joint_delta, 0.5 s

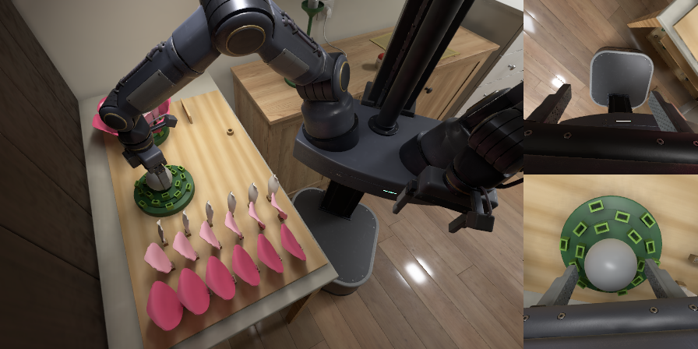R joints 7 45 -61 88 34 53 131, 380 -543 103, 0 0 -100, 37 93 0, 86. L joints -32 14 -2 127 -22 51 45, 302 100 203, 0 0 -100, 0 -100 0, 100. Torso joints 570. Base. Camera 666 -121 684, -55 -22 -80, -39 92 2

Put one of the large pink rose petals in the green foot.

R303461436547388562540496 L500500500500500500500500 B500500500
